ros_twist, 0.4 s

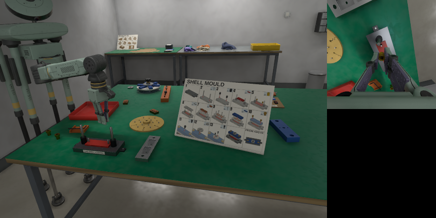R 871 -168 157, 0 0 -100, -3 -100 0, 13. Base. Camera 1593 -731 552, -53 76 -38, 83 56 -5

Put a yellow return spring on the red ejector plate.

twist: {linear: {x: 0.002, y: 0.001, z: -0.107}, angular: {x: 0.02, y: -0.01, z: -0.02}}
gripper: {position: 0.000}
cmd_vel: {linear: {x: 0.000, y: 0.000}, angular: {z: 0.000}}
